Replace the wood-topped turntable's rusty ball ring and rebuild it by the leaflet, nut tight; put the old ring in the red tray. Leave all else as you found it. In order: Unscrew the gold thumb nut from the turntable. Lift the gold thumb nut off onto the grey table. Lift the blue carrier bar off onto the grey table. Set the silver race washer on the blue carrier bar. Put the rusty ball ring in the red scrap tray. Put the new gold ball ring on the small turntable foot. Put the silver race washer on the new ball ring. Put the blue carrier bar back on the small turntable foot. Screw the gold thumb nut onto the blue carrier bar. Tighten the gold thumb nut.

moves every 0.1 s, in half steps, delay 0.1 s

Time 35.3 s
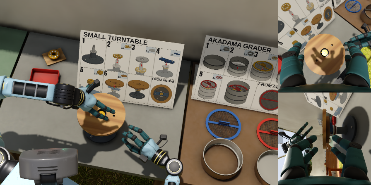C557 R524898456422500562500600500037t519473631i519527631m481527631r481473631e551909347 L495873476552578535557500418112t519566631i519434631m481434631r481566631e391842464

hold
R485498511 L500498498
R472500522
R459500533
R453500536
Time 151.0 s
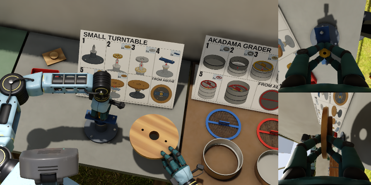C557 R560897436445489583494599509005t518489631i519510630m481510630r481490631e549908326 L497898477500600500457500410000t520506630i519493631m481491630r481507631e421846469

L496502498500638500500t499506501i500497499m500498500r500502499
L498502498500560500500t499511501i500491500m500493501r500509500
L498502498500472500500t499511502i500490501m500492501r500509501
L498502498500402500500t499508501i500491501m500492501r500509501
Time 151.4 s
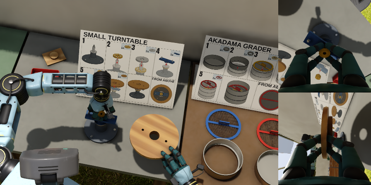C557 R560897436445489583494599509005t519489631i519510630m481510630r481489631e549908326 L497898477500600500408500460005t519511630i519490630m481489630r481510630e421847469

L498498498500366500500t500503500i500496500m500496500r500504500
L498498498500354500500i500499500m500499500r500501500
Re500504504 L498498498500350500500t500499500i500501500e502494500
L496498500500348500500
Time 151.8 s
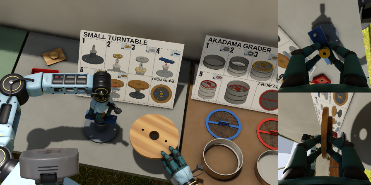C557 R560897436445489583494599509005t519489631i519510630m481510630r481489631e549908326 L497898477500600500447500415020t519518631i519482631m481482631r481518631e421847469

L496498500500348500500
L498498500500348498500
L498498498500348498500
L498498498500348500500
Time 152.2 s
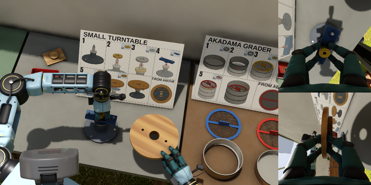C557 R560897436445489583494599509005t519489631i519510630m481510630r481489631e550908326 L497898477500600500516500401018t518517631i519483631m481482631r481517631e421846469

L498498498500346500500
L498500498500346500500
L498500498500348500500
L498498498500348500500e500496500
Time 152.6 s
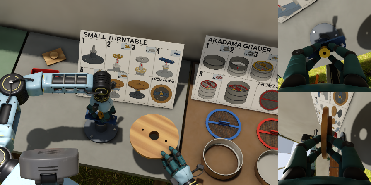C557 R560897436445489583494599509005t519489631i519510630m481510630r481489631e550908326 L497898477500600500589500455018t518517631i519483631m481482631r481517631e421846469

Re500502506 L498498500500348500500
L498498500500348500500e500494500
Re502506504 L498500498500348500500
L498498498500348500500e500494500
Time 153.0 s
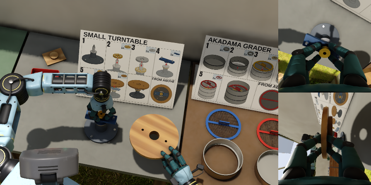C557 R560897436445489583494599509005t519489631i519510630m481510630r481489631e549908326 L497898477500600500593500536018t518517631i519483631m481482631r481517631e421846469

Re502508504 L496500498500348500500
L498498498500348500500e500494500
Re502508504 L498498498500346500500
L498496500500346500500e502488498
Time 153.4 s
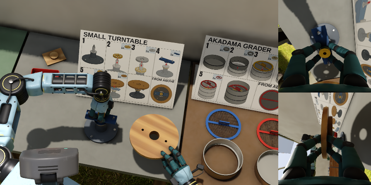C557 R560897436445489583494599509005t519489631i519510630m481510630r481489631e549908326 L497898477500600500546500589018t518517631i519483631m481482631r481517631e421846469

Re502510504 L498500498500348500500
L498498500500348498500
L498498498498348498500t500495500i500505500m500505500r500495500
L496498498498348498500
